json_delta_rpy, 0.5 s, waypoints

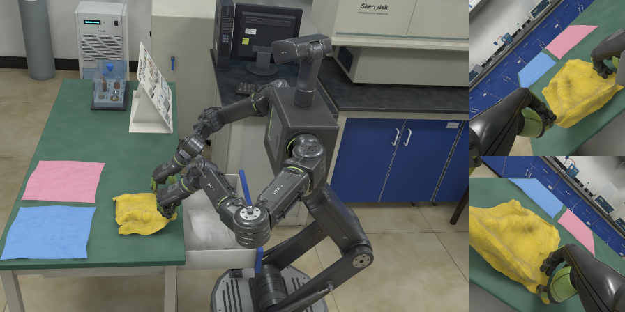R 467 -39 815, -1 0 -100, 100 5 -1, 23, tips 15 21 125, 24 59 125, 6 59 125, -10 40 66, -21 39 60. L 451 155 885, 1 -1 -100, -99 12 -1, 0, tips 14 -42 124, 26 -46 124, 7 -47 126, -10 -43 56, -22 -42 51. Base. Camera 480 1369 1918, -15 -82 -55, -99 12 9

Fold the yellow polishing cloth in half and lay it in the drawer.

{"right": {"position": {"x": 5.8, "y": -0.5, "z": -2.9}, "rotation": {"roll": -0.1, "pitch": -0.2, "yaw": -0.1}, "grip": 0.09, "thumb": {"thumb_x": 1.0, "thumb_y": 4.9, "thumb_z": -0.5}, "index": {"index_x": -0.9, "index_y": -9.1, "index_z": 0.2}, "middle": {"middle_x": 0.1, "middle_y": -9.9, "middle_z": -0.2}, "ring": {"ring_x": 0.0, "ring_y": 0.0, "ring_z": 0.1}, "little": {"little_x": 0.2, "little_y": 0.0, "little_z": 0.1}}, "left": {"position": {"x": 0.2, "y": 0.0, "z": 0.0}, "thumb": {"thumb_x": 4.8, "thumb_y": -28.5, "thumb_z": -14.1}, "index": {"index_x": -7.5, "index_y": 12.8, "index_z": -6.5}, "middle": {"middle_x": -2.7, "middle_y": 14.0, "middle_z": -8.7}, "ring": {"ring_x": 0.1, "ring_y": 0.4, "ring_z": 0.0}, "little": {"little_x": 0.3, "little_y": 0.0, "little_z": 0.0}}, "base": {"forward": 0.1, "left": 0.0, "turn_left": 0.0}}
